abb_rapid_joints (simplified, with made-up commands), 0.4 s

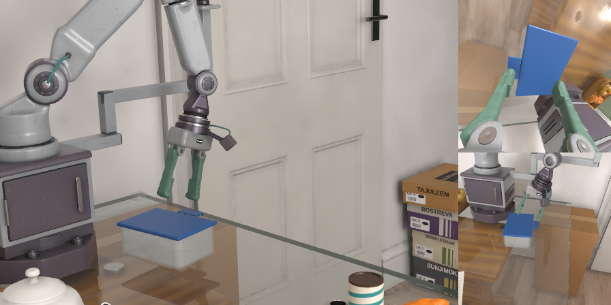R joints -61 42 125 -15 31 68, 162 235 120, -2 -32 -95, 14 -94 31, 70. Camera 1297 -663 546, -72 65 -24, 68 73 -4
MoveAbsJ [-61.2,41.6,125.4,-15.2,30.7,67.9], v10, fine, tool0;
g_MoveTo 69.6;

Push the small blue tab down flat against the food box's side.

MoveAbsJ [-61.2,49.6,123.9,-18.8,24.4,72.0], v150, fine, tool0;
